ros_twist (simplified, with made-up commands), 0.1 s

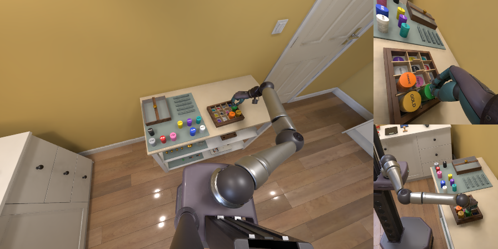R 636 -182 82, 0 2 -100, 44 90 2, 0, tips 16 44 124, 24 54 126, 6 53 125, -10 40 66, -21 39 60. Base. Camera 9 155 812, 52 2 -86, 4 -100 0

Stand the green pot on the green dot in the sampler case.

twist: {linear: {x: 0.000, y: 0.000, z: 0.008}, angular: {x: 0.00, y: 0.00, z: 0.00}}
gripper: {position: 0.039}
thumb: {thumb_x: 0.004, thumb_y: -0.089, thumb_z: -0.002}
index: {index_x: 0.009, index_y: 0.100, index_z: -0.006}
middle: {middle_x: 0.001, middle_y: 0.088, middle_z: -0.006}
ring: {ring_x: 0.000, ring_y: 0.000, ring_z: 0.000}
little: {little_x: 0.000, little_y: 0.000, little_z: 0.000}
cmd_vel: {linear: {x: 0.000, y: 0.000}, angular: {z: 0.00}}
